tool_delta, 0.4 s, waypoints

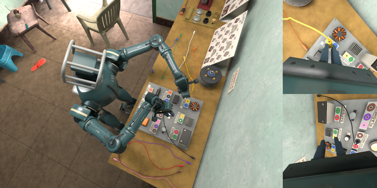R 87 1008 249, 51 84 -21, -85 53 6, 27. L 225 1098 409, 34 94 -7, 5 -9 -99, 10. Base. Camera 1231, -8 93 36, 100 9 0

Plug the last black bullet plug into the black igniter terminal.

R562463537504489534500 L485504550502526515491 B500500500
